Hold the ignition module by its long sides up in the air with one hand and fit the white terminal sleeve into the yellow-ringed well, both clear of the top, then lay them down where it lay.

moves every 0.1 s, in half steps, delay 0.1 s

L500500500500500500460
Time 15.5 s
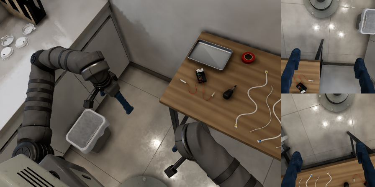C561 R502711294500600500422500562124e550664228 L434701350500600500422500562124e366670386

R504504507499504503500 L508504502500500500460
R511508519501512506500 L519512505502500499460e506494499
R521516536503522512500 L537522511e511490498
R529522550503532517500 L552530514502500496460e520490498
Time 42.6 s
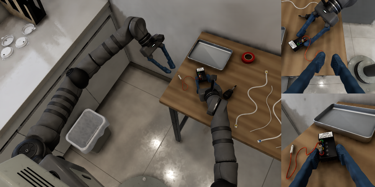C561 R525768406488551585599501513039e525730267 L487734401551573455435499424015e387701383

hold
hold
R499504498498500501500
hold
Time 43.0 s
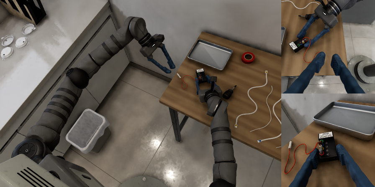C561 R525769406488550586599501513039e524730267 L487734401552573455435499424015e387701383

hold
hold
hold
R500504500498500501521
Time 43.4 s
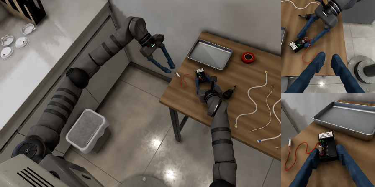C561 R525769406488550586599501513039e524730267 L487734401552573455435499424015e387701383

hold
hold
hold
hold
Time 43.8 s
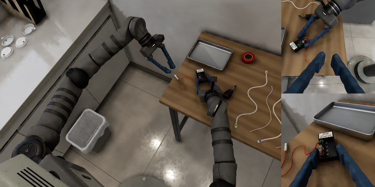C561 R524769406488550586599502513053e524730267 L487734401552573455435499424015e387701383

R504504500
hold
hold
R504502495
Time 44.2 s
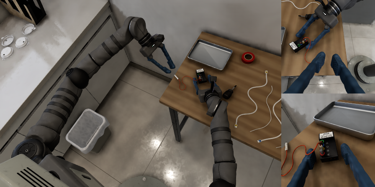C561 R524769406488550586599502513059e524730267 L487734401552573455435499424015e387701383

R505498481
R508490458
R511474431
R513454414
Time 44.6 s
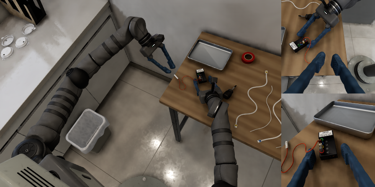C561 R525769404488550586599502513060e526731265 L488734401552573455435499424015e387701383

R513426410
R510416418
R506434446
R503462473
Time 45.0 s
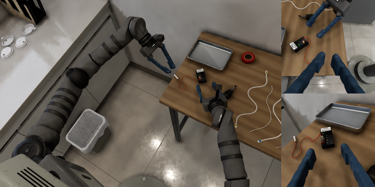C561 R527759390488550586599501513060e535729250 L487734401552573455435499424015e387702383

hold
hold
hold
hold
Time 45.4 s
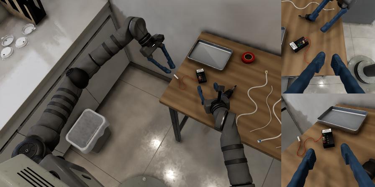C561 R527754386488550585599502513060e537727247 L487734401552573455435499424015e387702383

hold
hold
hold
hold
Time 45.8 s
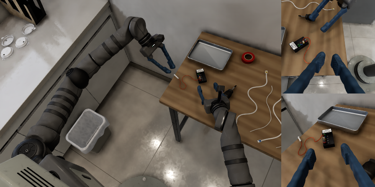C561 R527754386488550585599502513060e537727247 L487734401552573455435499424015e387701383

hold
hold
hold
hold
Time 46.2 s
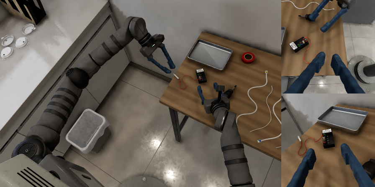C561 R527754386488550585599502513060e537727247 L487734401552573455435499424015e387701383

hold
hold
hold
hold
